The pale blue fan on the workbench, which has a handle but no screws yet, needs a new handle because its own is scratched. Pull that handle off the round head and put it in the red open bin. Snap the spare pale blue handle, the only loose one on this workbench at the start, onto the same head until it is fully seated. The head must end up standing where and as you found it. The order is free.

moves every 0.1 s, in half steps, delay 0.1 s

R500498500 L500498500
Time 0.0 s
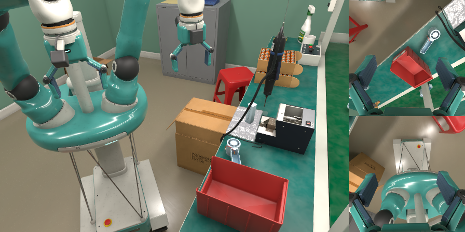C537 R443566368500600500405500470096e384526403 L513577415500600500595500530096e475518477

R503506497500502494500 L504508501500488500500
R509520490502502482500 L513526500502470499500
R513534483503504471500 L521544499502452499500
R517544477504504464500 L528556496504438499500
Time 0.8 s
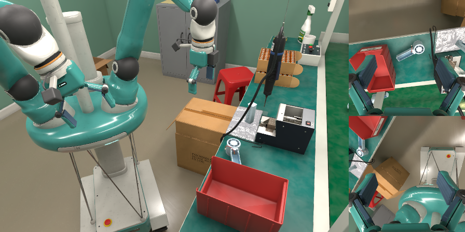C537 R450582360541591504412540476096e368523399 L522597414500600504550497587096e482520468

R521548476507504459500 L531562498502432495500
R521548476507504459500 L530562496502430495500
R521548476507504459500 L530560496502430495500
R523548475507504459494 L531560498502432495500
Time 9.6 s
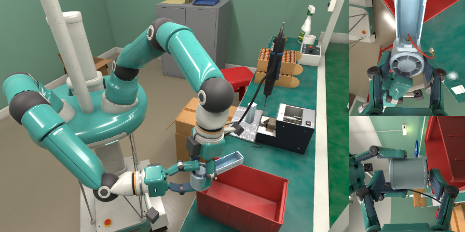C537 R512622345599501510499600500076e405580373 L513619345487599494543500410053e493550414

hold
hold
R498496501500500500460
R498496501500500500460
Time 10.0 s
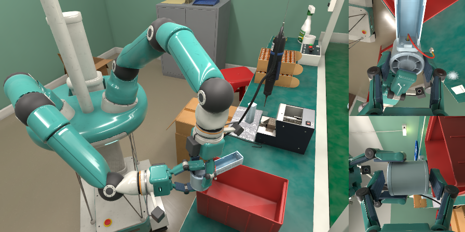C537 R513622345599501510499600501076e406581373 L513619345487599494543501410053e493550414

R498496501500500500460
hold
R501498502500500500460
R501498502500500500460
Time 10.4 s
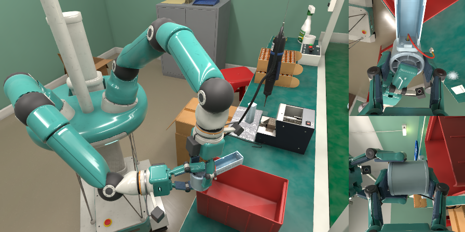C537 R513622345600501510499600501052e406581373 L513618345487599494543500410053e493550414

R501494502499500498490
R501494502499500498490
R501494502500500500490 L499498503500500500520
hold
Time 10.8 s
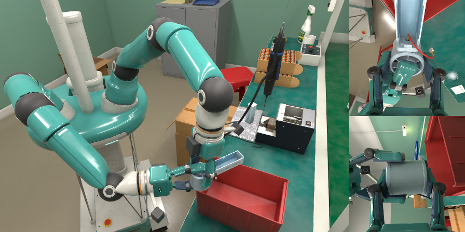C537 R513622345600501510499600501052e406581373 L513618345488599494543500410053e493550414

L498500501
hold
hold
hold
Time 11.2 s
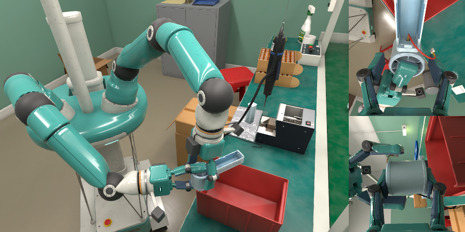C537 R513622345600501510499600501052e406581373 L513619345487599495543500410073e493550414

L501490504
L504464505
L511438507500500500497
L524424515501500497500
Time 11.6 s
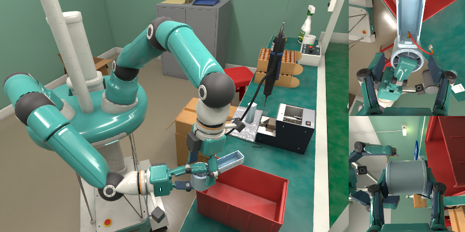C537 R513622345600501510499600501052e406581373 L514610346488599495543500410073e492549414

L544430523502500495490
L570462535505500490500
L587494541508500487494
L582506539508498487500
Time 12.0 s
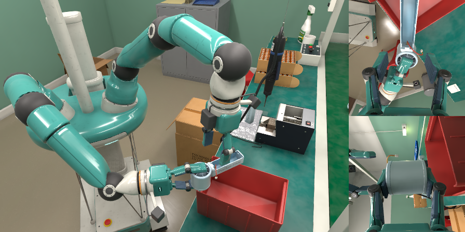C537 R513622345600501510499600501052e406581373 L528603352494600498543500410058e495550415

L562504531505498490500
L532502518
L509498507501500497500
hold
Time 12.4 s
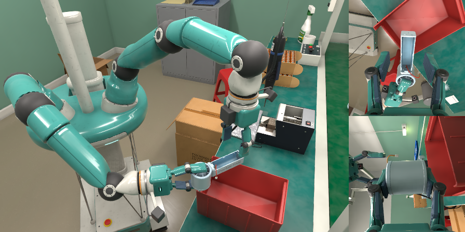C537 R513622345600501510499600501052e406581373 L536604356499600500544501410058e498552416

hold
hold
L501528502499502498500
L503556501501502497500
